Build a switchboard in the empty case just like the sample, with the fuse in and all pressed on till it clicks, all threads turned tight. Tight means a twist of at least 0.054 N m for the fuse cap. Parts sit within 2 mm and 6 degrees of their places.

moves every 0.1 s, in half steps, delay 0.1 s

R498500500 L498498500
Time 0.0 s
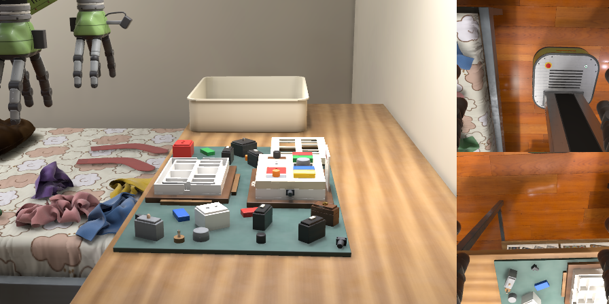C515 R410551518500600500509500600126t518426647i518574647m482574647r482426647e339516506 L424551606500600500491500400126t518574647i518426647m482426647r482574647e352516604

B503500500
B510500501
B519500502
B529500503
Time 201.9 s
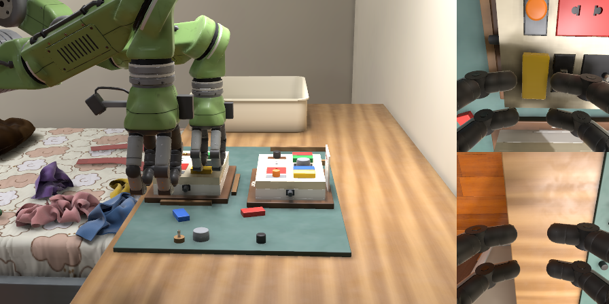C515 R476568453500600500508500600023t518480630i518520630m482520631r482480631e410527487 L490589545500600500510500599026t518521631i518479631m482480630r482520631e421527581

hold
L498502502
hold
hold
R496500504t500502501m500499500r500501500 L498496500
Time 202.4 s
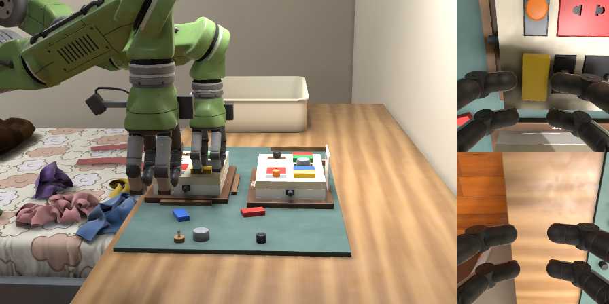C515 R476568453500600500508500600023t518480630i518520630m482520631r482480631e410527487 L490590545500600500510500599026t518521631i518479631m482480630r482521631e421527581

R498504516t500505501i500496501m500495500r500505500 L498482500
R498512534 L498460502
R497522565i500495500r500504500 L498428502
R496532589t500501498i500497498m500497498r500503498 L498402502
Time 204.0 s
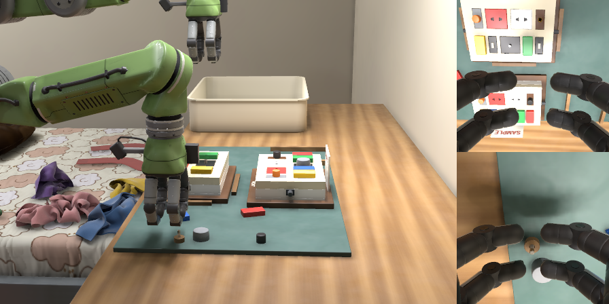C515 R475595491499600500509500600012t518486630i518514630m482514630r482486630e399542500 L488541578501600499510501599026t518521631i518479631m482480630r482521631e417504593

L491500618
L493502618
L493502618
L491500618
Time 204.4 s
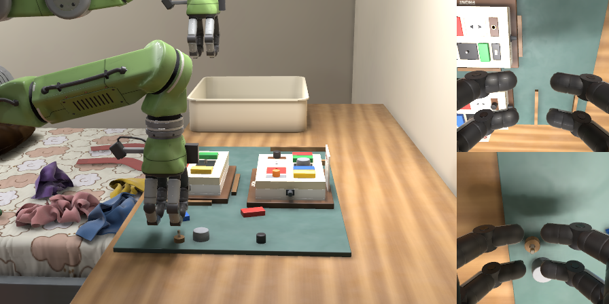C515 R475595491500600500509500600012t518486630i518514630m482514630r482486630e399542500 L487541603501600499510501599026t518521631i518479631m482480630r482521631e415506601

L491498618
L491498616
L491498614
L492498606
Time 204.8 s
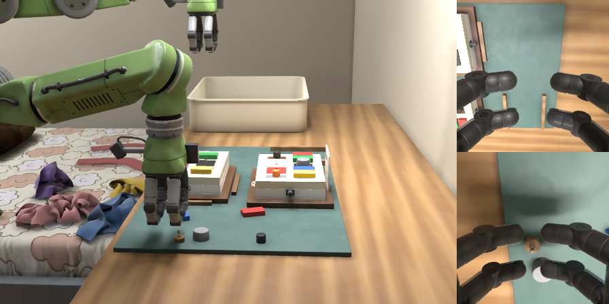C515 R475595491500600500509500600012t518486630i518514630m482514630r482486630e399542500 L486541627500600499510501599026t518521631i518479631m482480630r482521631e416506608

L493498581
L494498555
L495498527
hold
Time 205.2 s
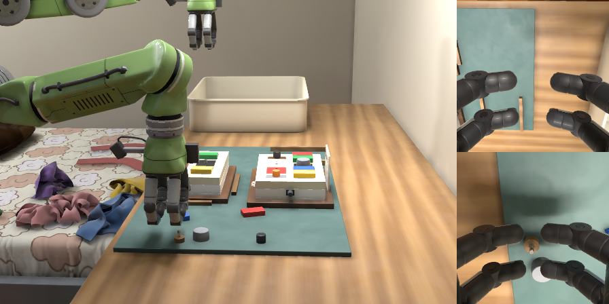C515 R475595491500600500509500600012t518486630i518514630m482514630r482486630e399542500 L485541643500600499510501599026t518521631i518479631m482480630r482521631e418506615

hold
hold
hold
hold
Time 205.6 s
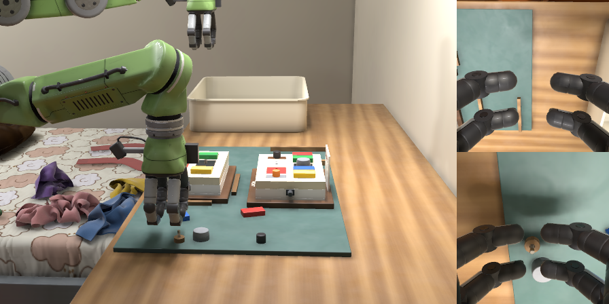C515 R475595491500600500509500600012t518486630i518514630m482514630r482486630e399542500 L484541643500600500510500599026t518521631i518479631m482480630r482521631e418506615

R496508500
R496518498
R496522498
R498520498
hold
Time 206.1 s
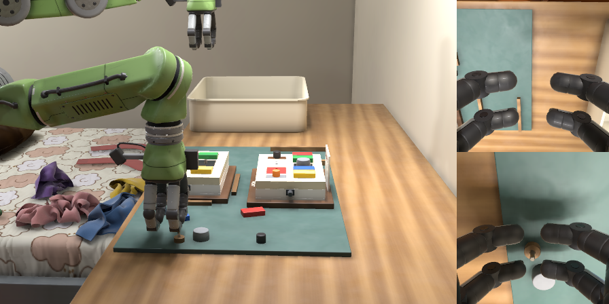C515 R474598491499600500509500600012t518486630i518514630m482514630r482486630e398542500 L485541643500600500510500599026t518521631i518479631m482480630r482521631e418506615

hold
hold
Rt500506500i500495500m500495500r500505500
hold
R498500498i500495500r500505500
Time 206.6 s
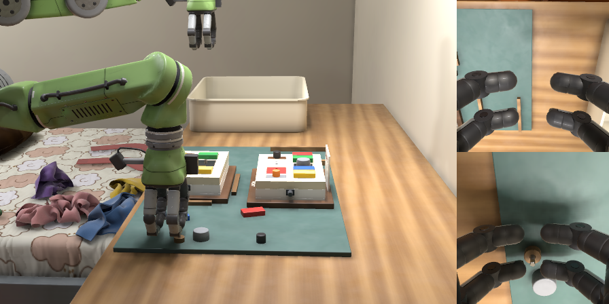C515 R474599491500600500509500600011t518487631i518514630m482513630r482486630e398543500 L485541643500600500510500599026t518521631i518479631m482480630r482521631e418506615

Rt500504500i500495500m500495500r500505500
Rt500503500i500495500m500495500r500505500
Rt500503500i500495500m500495500r500505500
R498496500t500500499i500498499m500498499r500502499
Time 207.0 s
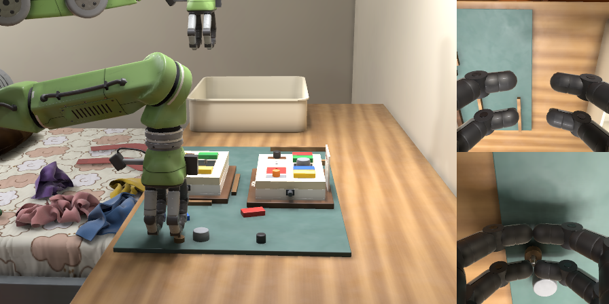C515 R474600491500600500509500600000t518493631i518508631m482508631r482492631e398543500 L485541643500600500510500599026t518521631i518479631m482480630r482521631e418506615

R498494500i500498497m500497497r500503497
R498488500
R498478500i500499499
R498458502m500497498
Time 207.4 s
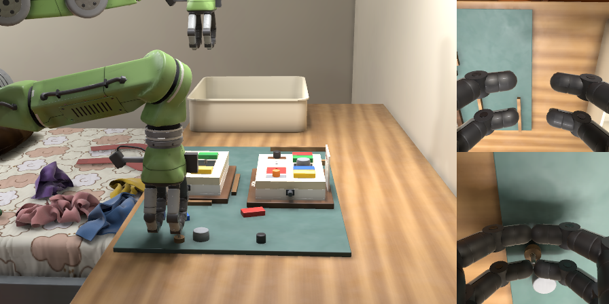C515 R474598491500600500509500600000t518493630i518506630m482508631r482492631e398543500 L485541643500600500510500599026t518521631i518479631m482480630r482521631e418506615

R499428506
R497422527t500502499i500497499m500496498r500504498
R497438563t500504498i500494497m500493496r500507496
R496464591
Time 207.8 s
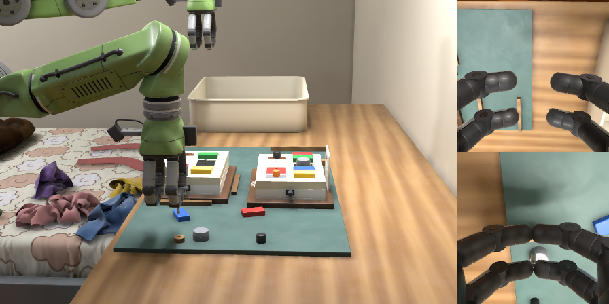C515 R474586493500600500509500600000t518493630i518506630m482508631r482492630e399540500 L485541643500600500510500599026t518521631i518479631m482480630r482521631e418506615

R496484605t500500499i500499499m500497498r500503498
R496496607
R496500607
R496500607t500501500
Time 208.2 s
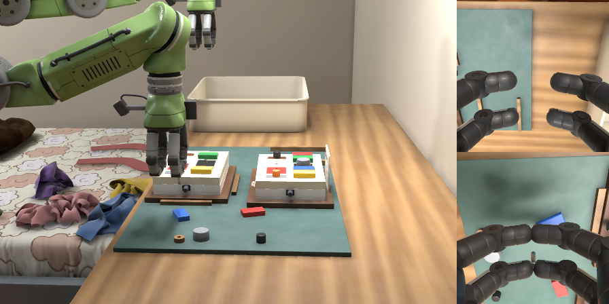C515 R474581514500600499509501600000t518493630i518506630m482508630r482492630e400539505 L485541643500600500510500599026t518521631i518479631m482480630r482521631e418506615

R494500609 L498498498
R494500609
R496498607r500503499
R496498607
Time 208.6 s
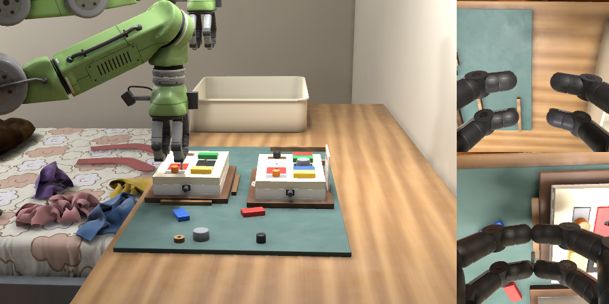C515 R473582536500600499509501600000t518493630i518506630m482508630r482492630e403539511 L485541643500600500510500599026t518521631i518479631m482480630r482521631e418506615

R496498607
R496498609
R496498607r500503498
R496500603
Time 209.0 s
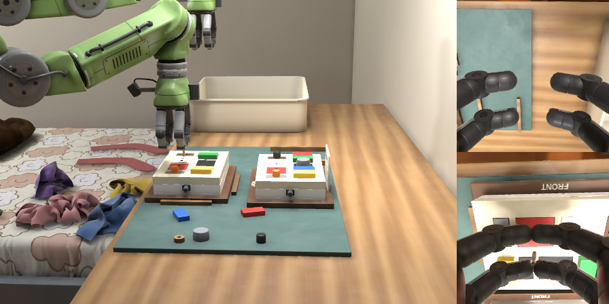C515 R472581559499600499509501600000t518493630i518506630m482508630r482492631e409537520 L485541643500600500510500599026t518521631i518479631m482480630r482521631e418506615

R495500595
R496506569
R498516536
R499520510
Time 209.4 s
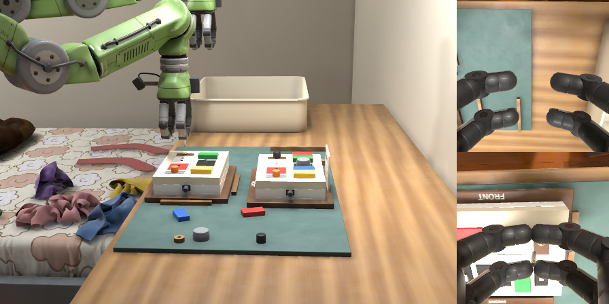C515 R472582579499600499509501600000t518493630i518506630m482508630r482492631e414534531 L485541644500600500510500599026t518521631i518479631m482480630r482521631e418506615

hold
R498502496502500500500
hold
hold
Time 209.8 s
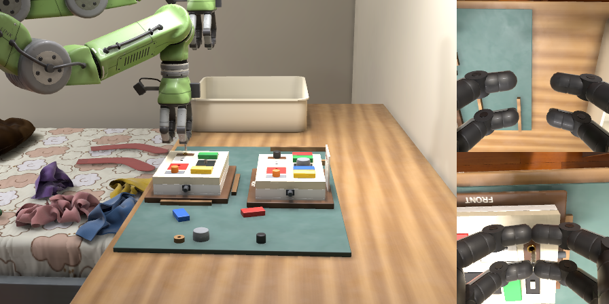C515 R472585580499600500509500600000t518493630i518506630m482508630r482492631e414534531 L485541643500600500510500599026t518521631i518479631m482480630r482521631e418506615

hold
R498500496
hold
R496500496500502502500
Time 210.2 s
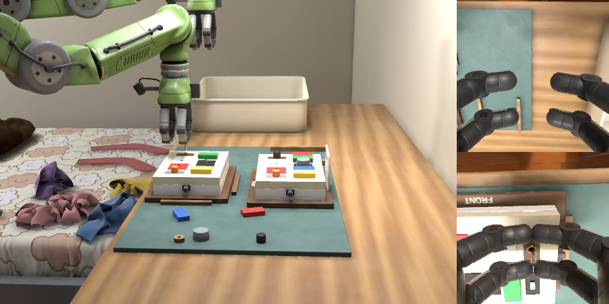C515 R472585580499600500509500600000t518493630i518506630m482508630r482492631e414535531 L485541643500600500510500599026t518521631i518479631m482480630r482521631e418506615

R496500496
hold
R498502498
R500504498
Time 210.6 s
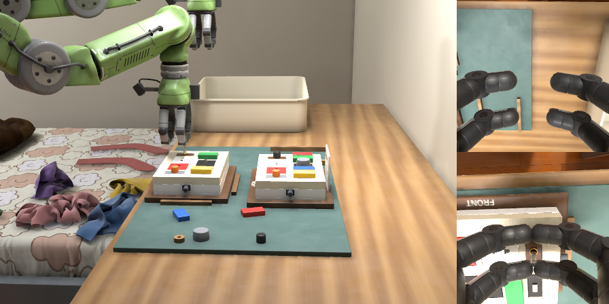C515 R471585580498600500510500599000t518493630i518506630m482508630r482492631e414535531 L485541643500600500510500599026t518521631i518479631m482480630r482521631e418506615

R500504498
R500508498
R498512498
R498514498
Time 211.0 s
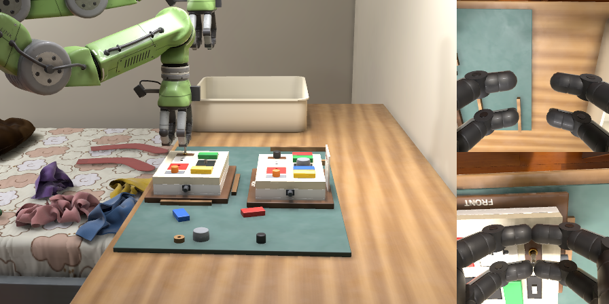C515 R472587580498600500510500599000t518493630i518506630m482508630r482492630e414535531 L485541643500600500510500599026t518521631i518479631m482480630r482521631e418506615

R498514498
R498508498
hold
hold
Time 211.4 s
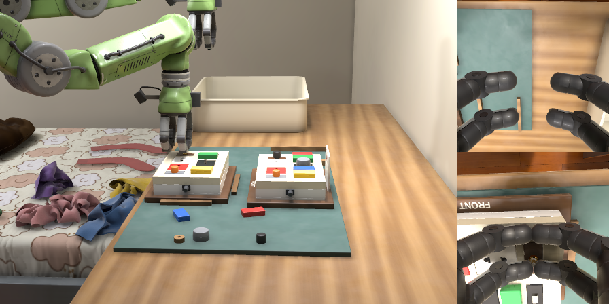C515 R471590580498600500510500599000t518493630i518506630m482508630r482492630e414535531 L485541643500600500510500599026t518521631i518479631m482480630r482521631e418506615

hold
Rt500500499i500500499m500498499r500502499
Rt500497500i500503500m500501499r500499499
Rt500494501i500507501m500505500r500495500
Rt500494501i500507501m500506500r500494500
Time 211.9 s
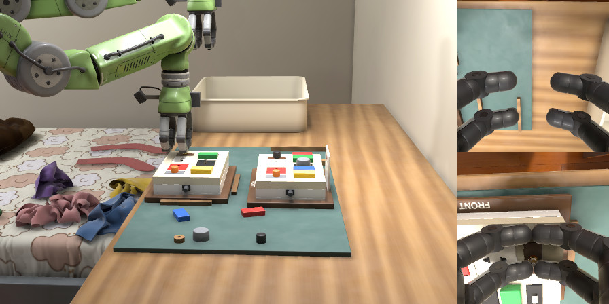C515 R471590580498600500510500599001t518491630i518508629m482508630r482492630e413536530 L485541643500600500510500599026t518521631i518479631m482480630r482521631e418506615

hold
Rt500498500
hold
Ri500501500
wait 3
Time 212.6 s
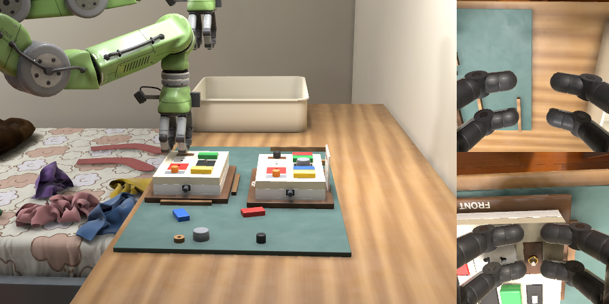C515 R471590580498600500510500599013t518486630i518514630m482514630r482486630e413536530 L485541643500600500510500599026t518521631i518479631m482480630r482521631e418506615

R501486492500502500500t500495500i500505500m500506500r500494500
R508474483500508500500t500489500i500511500m500511500r500489500
R527478453500524498500t500485500i500516500m500516500r500484500
R544492423500540498500t500488501m500513500r500487500
R553498403500550500500t500493501
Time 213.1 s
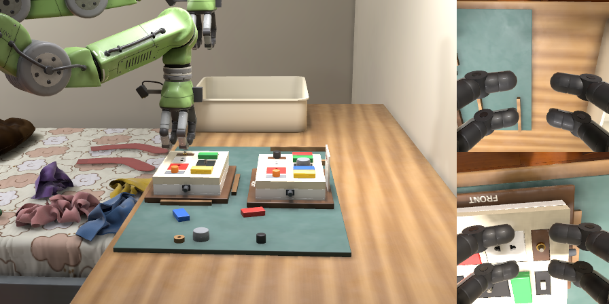C515 R474586576499600500517500598032t518475631i518524631m482524630r482477630e414535529 L485541643500600500510500599026t518521631i518479631m482480630r482521631e418506615

R557498401500554500500
R559500401498554500500t500499500
R559500401498554498500t500500499
R557498401498552498500
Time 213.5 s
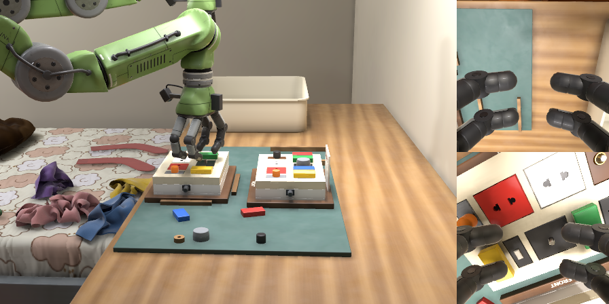C515 R486586556499600501553500585047t518468632i518531630m482531630r482469630e419536521 L485541643500600500510500599026t518521631i518479631m482480630r482521631e418506615

R555498401500552498500
R559498401500554498500
R559498401498552498500
R557498401498552500500
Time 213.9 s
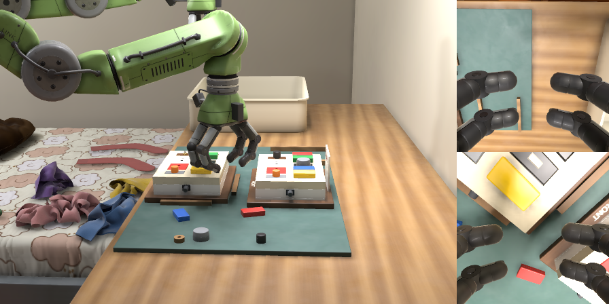C515 R499586535499600501581500559046t518469631i518531630m482532630r482468630e425534515 L485541643500600500510500599026t518521631i518479631m482480630r482521631e418506615

R554504407498550500500
R538524431500538498500
R521544457500522498500
R508550481500510498500
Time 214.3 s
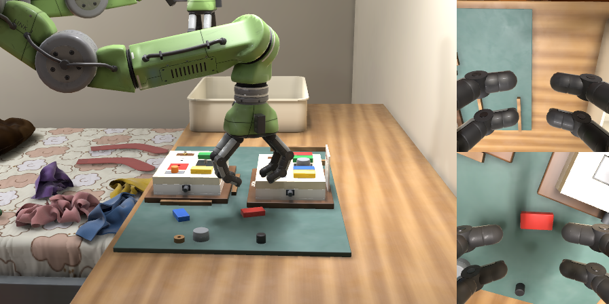C515 R510588517499600501596501528047t518469631i518531630m482532630r482468630e434529508 L485541643500600500510500599026t518521631i518479631m482480630r482521631e418506615

R501542494
R496524500
hold
hold
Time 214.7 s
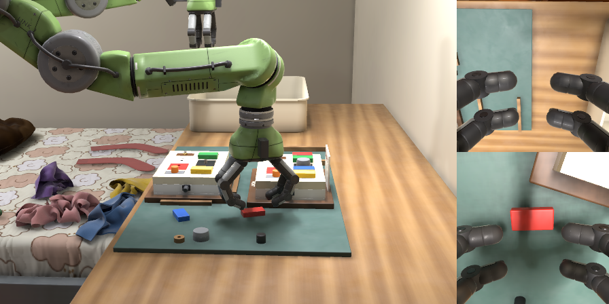C515 R512597515499600500597501523047t518469631i518531630m482532630r482468630e435530507 L485541643500600500510500599026t518521631i518479631m482480630r482521631e418506615

hold
R498510500
R498520500498500498500
R498524500
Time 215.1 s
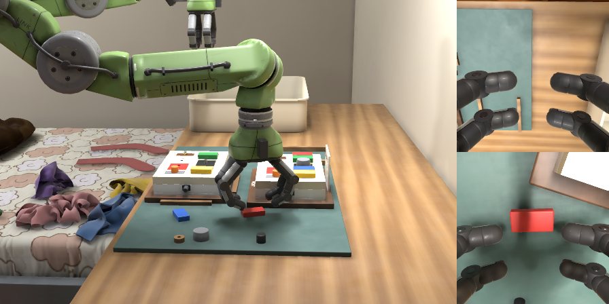C515 R512598515500600500597500524047t518469631i518531630m482532630r482468630e435530507 L485541643500600500510500599026t518521631i518479631m482480630r482521631e418506615

R498518498
R498510498
hold
hold
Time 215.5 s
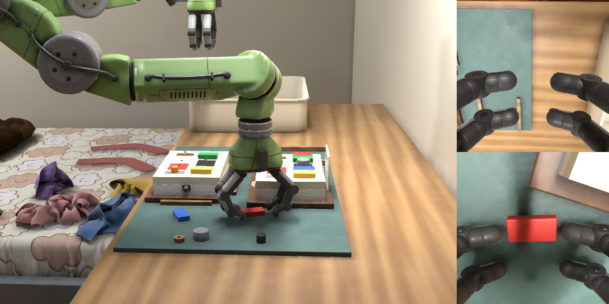C515 R512602515500600499597500524047t518469631i518531630m482532630r482468630e435530508 L485541643500600500510500599026t518521631i518479631m482480630r482521631e418506615

hold
Rt500505500i500495500m500495500r500505500
Rt500510500i500489500m500489500r500511500
Rt500506500m500489500r500511500
Rt500501500i500499500m500495500r500505500
Rt500500499i500497499
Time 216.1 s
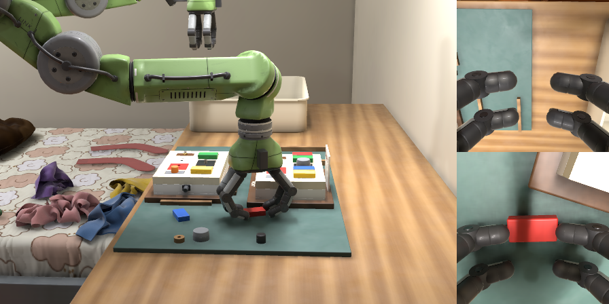C515 R512602515500600499597500524036t518474631i518526631m482523631r482477631e435530508 L485541643500600500510500599026t518521631i518479631m482480630r482521631e418506615

Rt500503498i500495497m500497498r500503498
hold
Rt500505499i500493498m500495498r500505498
Rt500506499i500491498m500495499r500505499
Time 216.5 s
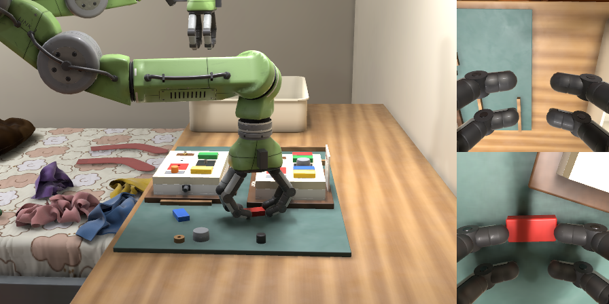C515 R512602515500600499597500524035t518474630i518525630m482520629r482480629e435530508 L485541643500600500510500599026t518521631i518479631m482480630r482521631e418506615

Rt500507498i500490498m500495499r500505499
Ri500489497m500496499r500504499
R498496500
R498488498t500508496i500487495m500497498r500503498
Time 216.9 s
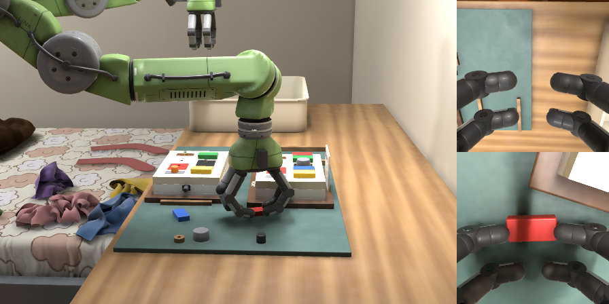C515 R512602515500600499597500524035t518474631i518525631m482515628r482485628e435530508 L485541643500600500510500599026t518521631i518479631m482480630r482521631e418506615

R498474498
R496450502500496500500t500509496i500486494m500497499r500503499
R495418507500490500500
R490414521500474500500t500508497i500488495m500501501r500499501
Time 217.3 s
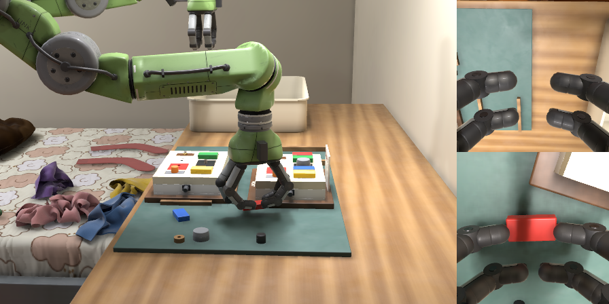C515 R512597515500600499597500525035t518474631i518525631m482512626r482488626e434530508 L485541643500600500510500599026t518521631i518479631m482480630r482521631e418506615

R485436544500448502500t500506497i500490496m500504502r500496502
R479464559500430502500t500505497i500492497m500505502r500495502
R477484565500424502500t500504498i500494498m500505502r500495502
R477496565500424502500t500503498i500495498m500504502r500496502
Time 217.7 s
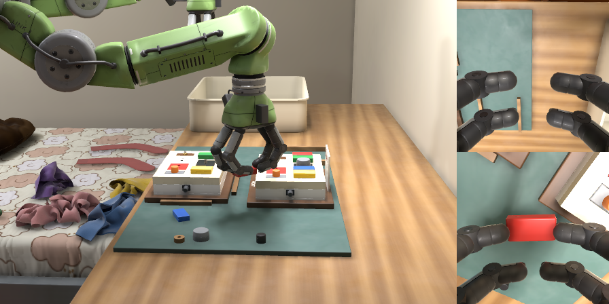C515 R509583523501600500584499554034t518474632i518525631m482514628r482486628e433530511 L484541643500600500510500599026t518521631i518479631m482480630r482521631e418506615

R479498563500424500500m500503501r500497501
R477498561500424500500t500504498i500494498m500501500r500499500
R477498561500424500500t500507497i500491496m500497498r500503498
R477498563500424502500t500509496i500487494m500493496r500507496
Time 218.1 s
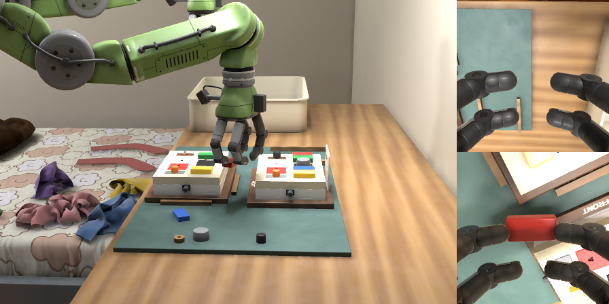C515 R505583537501600500543500590035t518474631i518525631m482518629r482482629e430530516 L485541643500600500510500599026t518521631i518479631m482480630r482521631e418506615

R479498563502424502500t500510496i500485493m500492496r500508496
R479500561502424500500
R477498561502424500500m500498500r500502500
R477498563500426500500t500509496i500487494m500501501r500499501
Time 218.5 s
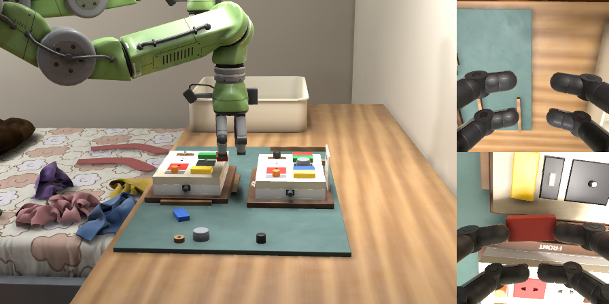C515 R501583550500600500488500599035t518474631i518525631m482510625r482490625e429529522 L485541643500600500510500599026t518521631i518479631m482480630r482521631e418506615

R477498563500426500500t500507497i500489496m500504503r500496503
R477498561502424500500t500506498i500492497m500505503r500495503
R477498561502424500500t500504498i500493498m500506503r500494503
R479498561500424500500i500494498m500505502r500495502
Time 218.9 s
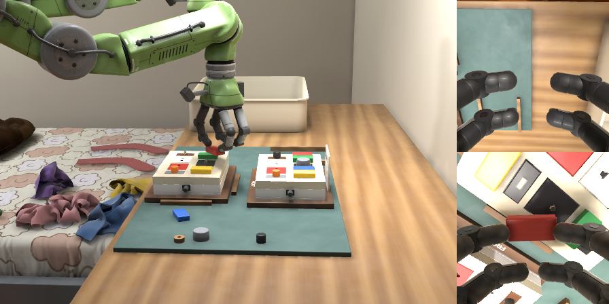C515 R496583563500600500438500579034t518474632i518525631m482513628r482487628e428527527 L485541643500600500510500599026t518521631i518479631m482480630r482521631e418506615

R477498563500424500500t500503498i500495498m500504501r500496501
R479498559502428500500m500503501r500497501
R478498557502430500500t500504499i500494498m500501500r500499500
R483506542502446500500t500506497i500490496m500496498r500504498
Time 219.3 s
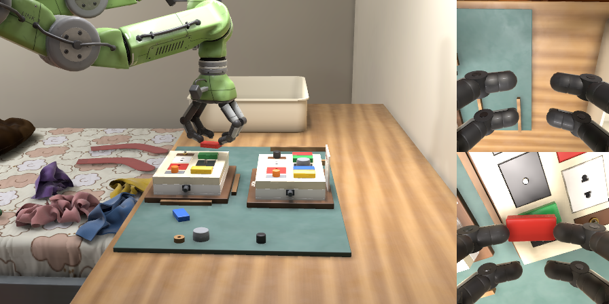C515 R492583577500600500406500535035t518474631i518525632m482518629r482482629e427524534 L485541643500600500510500599026t518521631i518479631m482480630r482521631e418506615

R489518523500470500500t500509496i500486494m500492496r500508496
R495522507500488500500t500510496i500485493m500491496r500509496
Rt500510495
Rt500510496m500498499r500502499
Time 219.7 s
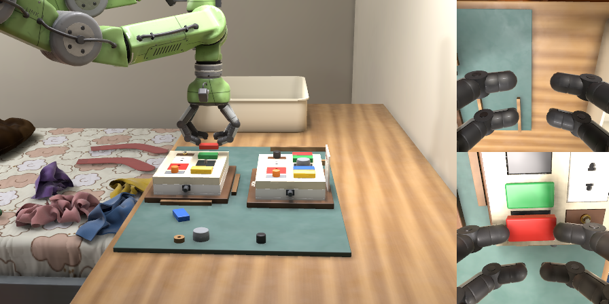C515 R490586583499600500400499509035t518474631i518525632m482512626r482488626e428523537 L485541643500600500510500599026t518521631i518479631m482480630r482521631e418506615

Rt500508496i500487494m500502501r500498501
Rt500506497i500490495m500505502r500495502
Rt500505497i500492496m500506503r500494503
Rt500504498i500494497m500506503r500494503
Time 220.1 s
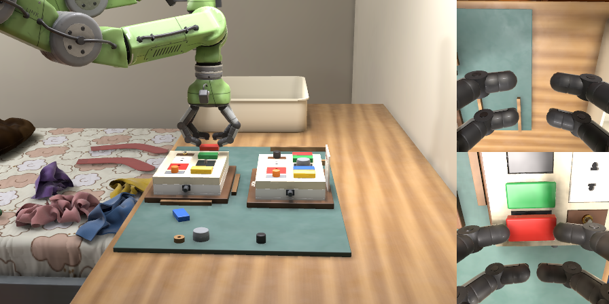C515 R490586583499600500400499509034t518474631i518525631m482511626r482489626e427523537 L485541643500600500510500599026t518521631i518479631m482480630r482521631e418506615

R498502496t500503498i500495498m500505502r500495502
R497506494t500503499i500496499
R498508496t500504499i500494498m500501500r500499500
R498508498t500506498i500491497m500497499r500503499
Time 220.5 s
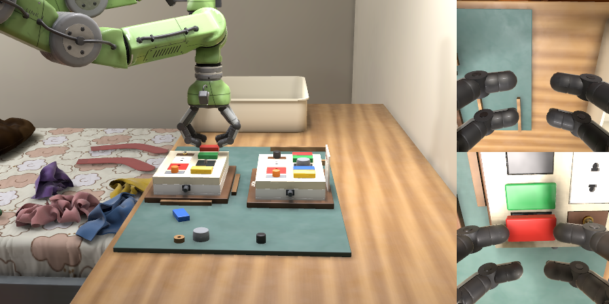C515 R490587583499600500400499509035t518474631i518525631m482518629r482482629e427523537 L485541643500600500510500599026t518521631i518479631m482480630r482521631e418506615

R498506500500500498500t500509496i500487494m500493497r500507497
R498504498t500510495i500485493m500492496r500508496
Rt500513495i500482492m500491496r500509496
Rt500512496i500483493m500495499r500505499
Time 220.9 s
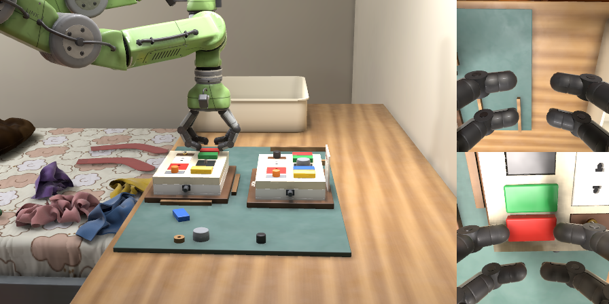C515 R490589583500600500400500509035t518474631i518525631m482512627r482488627e427524537 L485541643500600500510500599026t518521631i518479631m482480630r482521631e418506615

Rt500511496i500485494m500500501r500500501
Rt500509497i500487496m500504503r500496503
Rt500507496i500489496m500506503r500494503
Rt500506497i500491497m500506503r500494503
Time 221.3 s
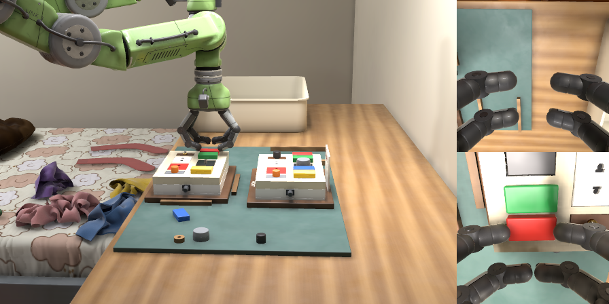C515 R490589583500600500400500509034t518474632i518525632m482509626r482491626e427524537 L485541643500600500510500599026t518521631i518479631m482480630r482521631e418506615

R498504498t500505497i500492497m500505502r500495502
R498508498t500505498
R498514498t500504498i500493498m500503501r500497501
R496518498
